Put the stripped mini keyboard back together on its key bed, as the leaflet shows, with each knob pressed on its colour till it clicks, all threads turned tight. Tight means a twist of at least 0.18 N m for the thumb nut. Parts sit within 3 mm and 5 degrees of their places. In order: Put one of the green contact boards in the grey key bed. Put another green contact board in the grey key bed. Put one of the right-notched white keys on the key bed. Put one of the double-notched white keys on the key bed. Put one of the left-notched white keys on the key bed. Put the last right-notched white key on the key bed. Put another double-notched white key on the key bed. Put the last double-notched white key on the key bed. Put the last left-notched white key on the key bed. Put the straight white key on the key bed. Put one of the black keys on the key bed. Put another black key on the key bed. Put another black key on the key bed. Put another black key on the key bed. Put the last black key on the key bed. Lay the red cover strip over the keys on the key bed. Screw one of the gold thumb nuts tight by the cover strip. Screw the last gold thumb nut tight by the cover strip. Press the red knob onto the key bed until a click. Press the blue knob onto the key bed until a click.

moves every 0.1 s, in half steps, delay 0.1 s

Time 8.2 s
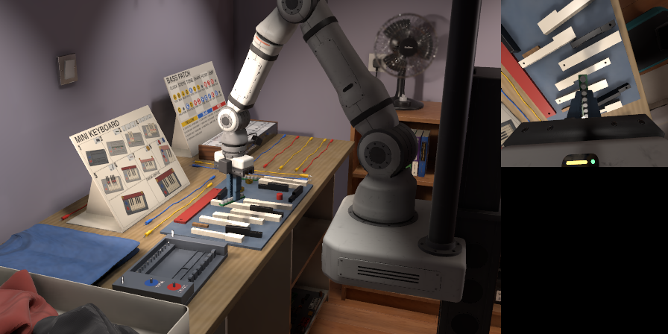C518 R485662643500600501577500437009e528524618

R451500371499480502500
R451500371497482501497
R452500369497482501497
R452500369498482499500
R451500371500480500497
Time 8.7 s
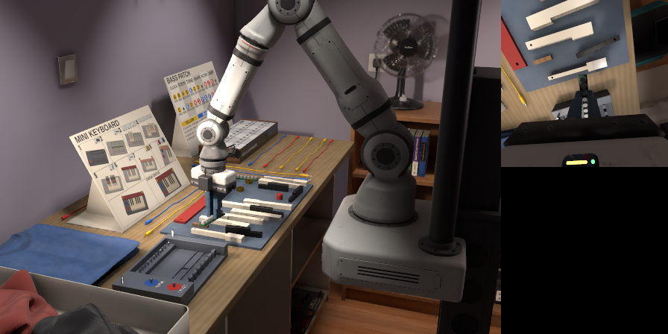C518 R474662613500600501586500449009e521524601

R451500371497480501500
R452500369497482501500
R455500379498484499497
R459500391500484500497
R467506417497488501500
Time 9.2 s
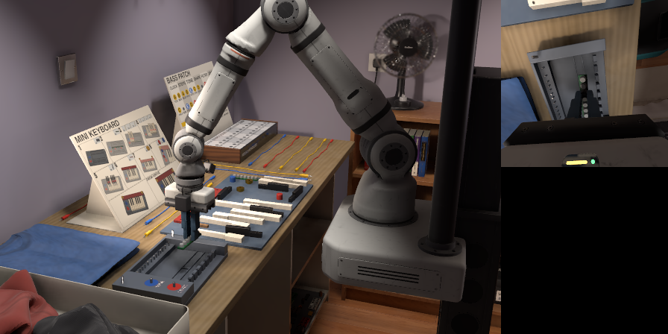C518 R462662582500600501593500463009e516528584

R478514446497492501497
R488518473498496499497
R495520490500498500497
R499514497499500502497
R500508500499500502497
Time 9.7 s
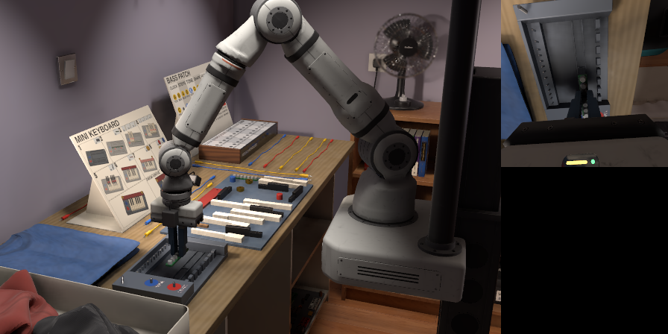C518 R458666572500600500595500468009e512531580

hold
hold
R500498500
hold
hold
hold
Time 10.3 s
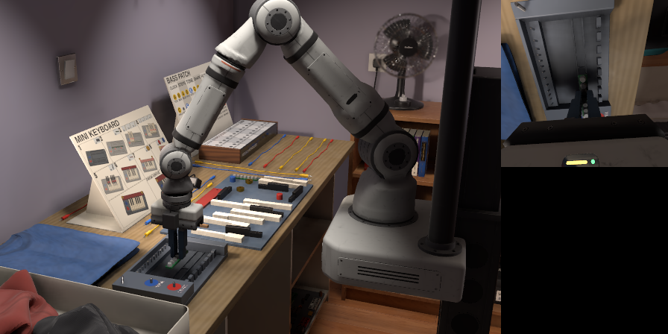C518 R458666572500600500595500468009e512531580

R499510504501500498500
R497518508
R497524508501500498500
R499524504500500500497
R500524500500500500497
R501526498500500500497
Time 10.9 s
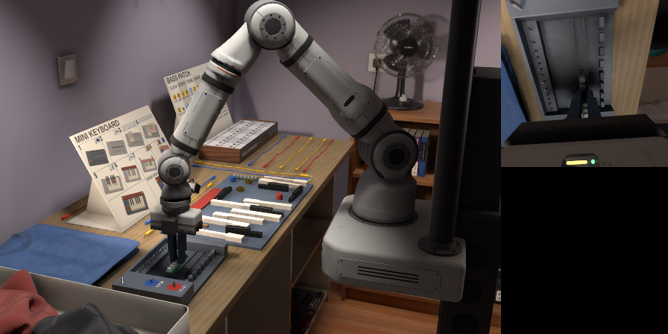C518 R458671573501600500595499468009e508535580

R500526500
R502524501500500500497
R500518500500500500497
R500514500
R500510500
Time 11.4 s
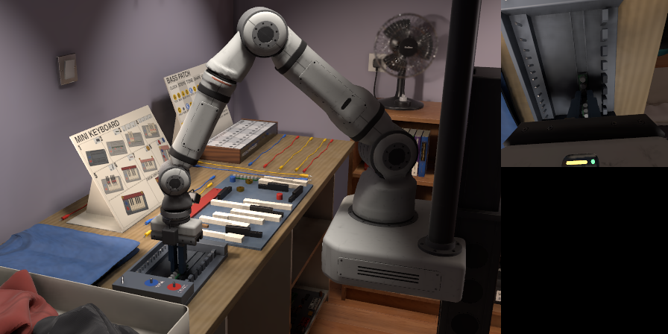C518 R458678573501600500595499468009e505539579

R500506500
hold
hold
R500500500
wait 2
R500500500500500500510
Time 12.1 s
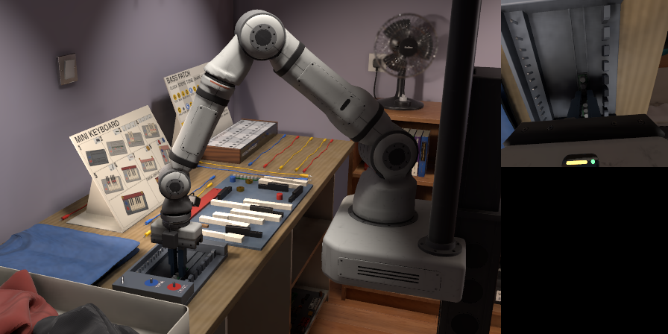C518 R458679573501600500595499468009e504539579

R500500500500500500504
hold
hold
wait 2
R502486501
R502470501500500500507
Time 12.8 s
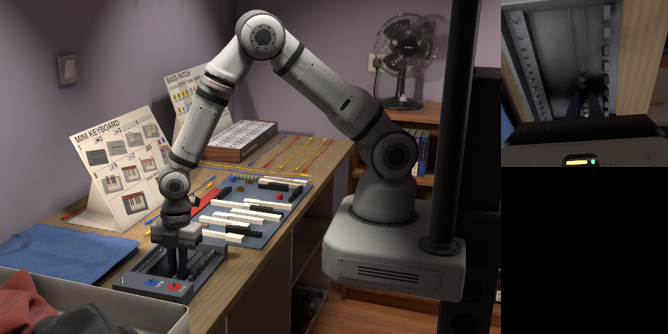C518 R458678573501600500595499468013e504539579

R500450500
R501440503
R502438511500504500500
R507446528500508500500
R512466557500514500500
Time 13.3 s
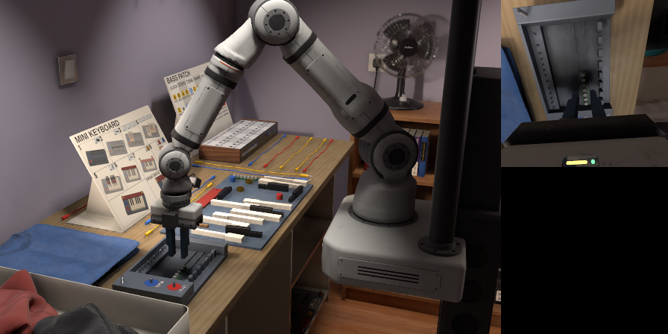C518 R458664575500600500594500466020e513530582

R519484587500522500500
R524496614501528498500
R527498630500532500500
R531500638500534500500
R533500638502536501500
